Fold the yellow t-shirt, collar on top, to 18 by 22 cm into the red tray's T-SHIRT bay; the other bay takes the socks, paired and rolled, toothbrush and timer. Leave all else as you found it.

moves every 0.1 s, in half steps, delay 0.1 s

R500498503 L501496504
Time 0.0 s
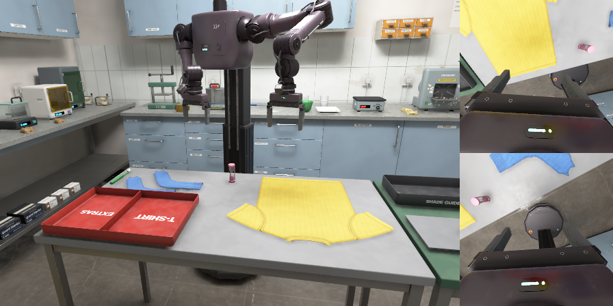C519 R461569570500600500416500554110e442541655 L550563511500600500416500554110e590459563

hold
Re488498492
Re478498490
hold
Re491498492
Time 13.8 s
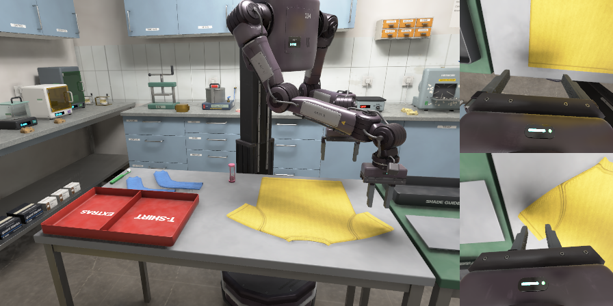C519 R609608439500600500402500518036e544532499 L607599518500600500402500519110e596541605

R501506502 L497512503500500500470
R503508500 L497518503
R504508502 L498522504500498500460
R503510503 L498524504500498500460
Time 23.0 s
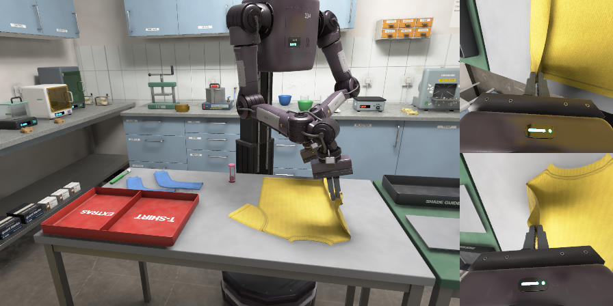C519 R576604446524597495405524518004e518542524 L595616522544589492412545516004e634535581

R454510511498500488500e494498526 L488500505495500478500
R455514509499500490500 L488502505496500480500
R461516510499500490500 L490504503497500481500
R464518510498500491500 L490504503497500484500
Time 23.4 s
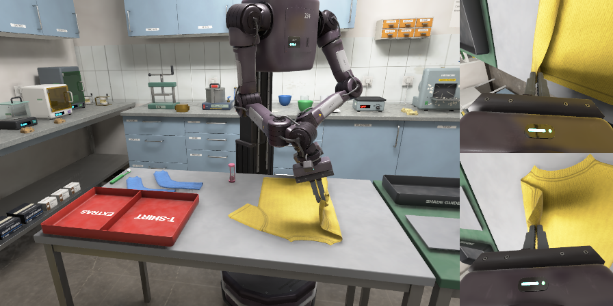C519 R566607448532595494407532518004e517542531 L592617522558581489420559515004e630535571

R468520509498500494500 L490502503497500487500
R472520508499500496500 L493504504498500488500
R477522507499500496500 L494506502499500493500
R480522504 L496504501499500496490
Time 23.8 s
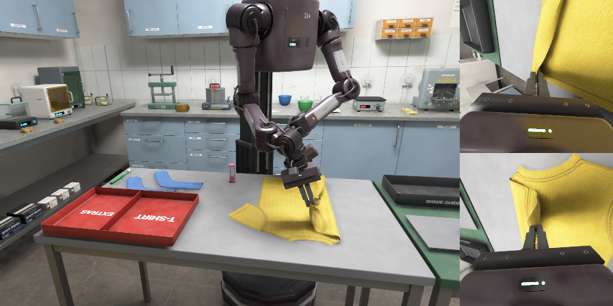C519 R560612449536593493409537517004e515542533 L591618522564576488426566514004e626536567

R483522504499500498500 L497504503499500496500
R488520505 L498506504
R491520505 L495504504
R493518504 L497504503
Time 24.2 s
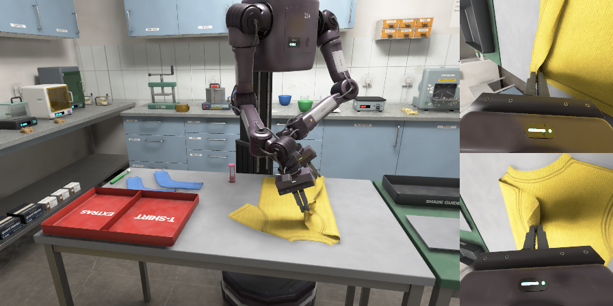C519 R557617450537593493409537517004e513542533 L590619522566574488427567513003e624536566

R494516502 L500504503
R500514503 L500504503
R500510503
R500504503
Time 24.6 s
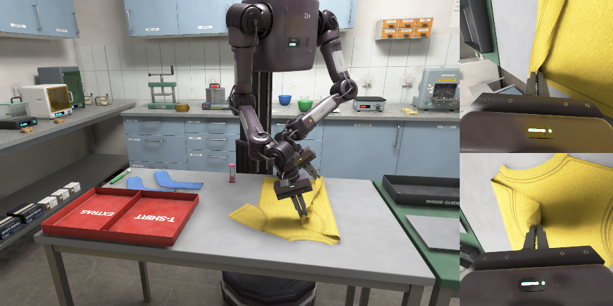C519 R557621450537593493409537517004e511542532 L590620522566574488427567513003e624536566

L501500502
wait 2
L500500503
hold
R504500502 L501500504
hold
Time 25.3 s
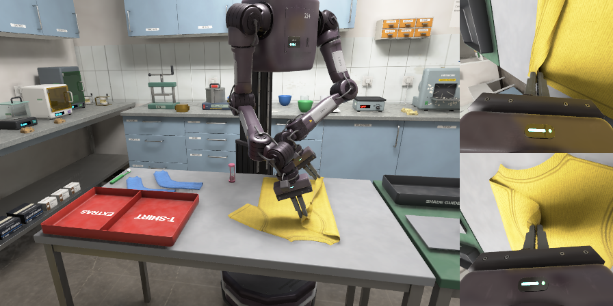C519 R557621450537593493409537517004e511542532 L590620523566574488427567513003e624536566

hold
hold
R497496503500500500509 L497496503500500500510
R493496504500500500518 L494494502500500500516
R490496503 L493494504
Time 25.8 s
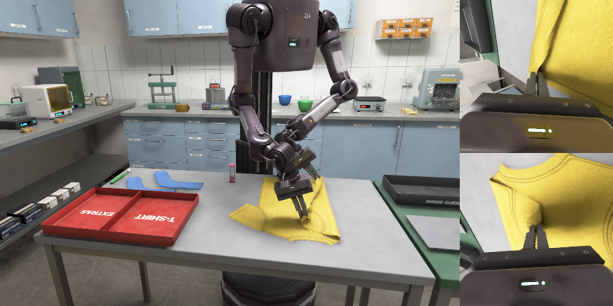C519 R557621450536593493409537517004e511542532 L589620523566575488427567513003e624536566

R488494505500500500527 L493492504500500500523
R488492505 L493492504
R490494503500500500527 L493492504500500500508
R493496504 L495494504
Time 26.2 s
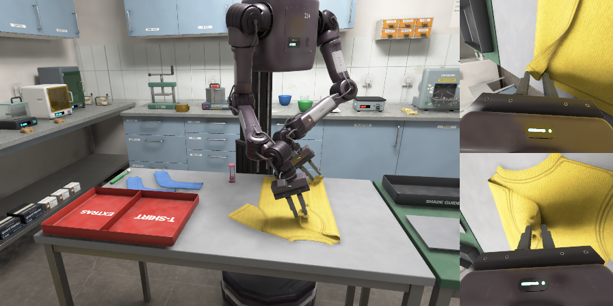C519 R554620450536593493409537517034e511542533 L588618523566575488427567514033e623536566

R495496504 L497496503
R497496503
hold
hold
